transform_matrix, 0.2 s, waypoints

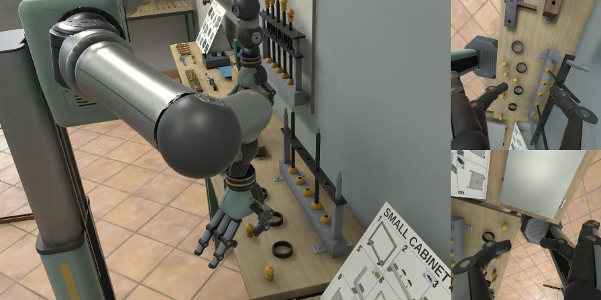R 315 -296 999, 0 0 -100, -93 -37 0, 44, tips 0 -32 129, 23 96 135, 0 30 131, -23 102 129. L 473 211 1073, 1 2 -100, 99 12 1, 71, tips 0 51 145, 23 -103 129, 0 -38 147, -23 -103 129. Base. Camera 178 -1009 1618, 14 87 -48, 98 -20 -8
right matrix: 0.372 -0.928 -0.002 0.315 -0.928 -0.372 0.004 -0.296 -0.005 0.000 -1.000 0.999; gripper: 0.044; thumb: 0.000 -0.032 0.129; index: 0.023 0.096 0.135; middle: 0.000 0.030 0.131; ring: -0.023 0.102 0.129
left matrix: -0.122 0.992 0.007 0.473 0.992 0.122 0.018 0.211 0.017 0.010 -1.000 1.073; gripper: 0.071; thumb: 0.000 0.051 0.145; index: 0.023 -0.103 0.129; middle: 0.000 -0.038 0.147; ring: -0.023 -0.103 0.129
base: 0.000 0.000 0.000

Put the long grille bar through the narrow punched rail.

right matrix: 0.372 -0.928 -0.004 0.316 -0.928 -0.372 0.002 -0.296 -0.003 0.003 -1.000 0.999; index: 0.023 0.100 0.131; ring: -0.023 0.102 0.130
left matrix: -0.129 0.992 -0.001 0.474 0.991 0.129 0.021 0.299 0.021 0.002 -1.000 1.088; gripper: 0.043; thumb: 0.000 0.037 0.145; index: 0.023 -0.102 0.129; middle: 0.000 -0.023 0.147
